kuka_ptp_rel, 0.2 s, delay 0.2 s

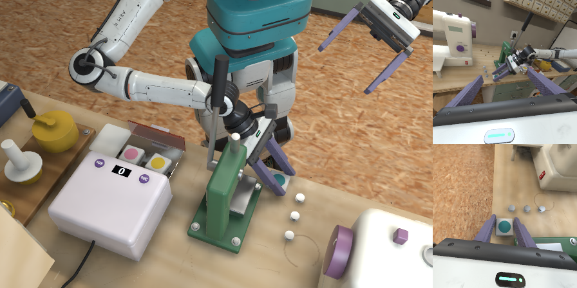R joints 36 55 -53 118 -132 54 19, 502 -158 879, 52 40 -76, 61 -80 0, 52. L joints 19 36 -15 135 -100 65 4, 397 28 1083, 31 -89 -34, -83 -43 37, 128. Torso joints 391. Camera 861 -496 1643, -55 25 -80, 40 91 1

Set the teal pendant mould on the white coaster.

R: GRIP(36.4)
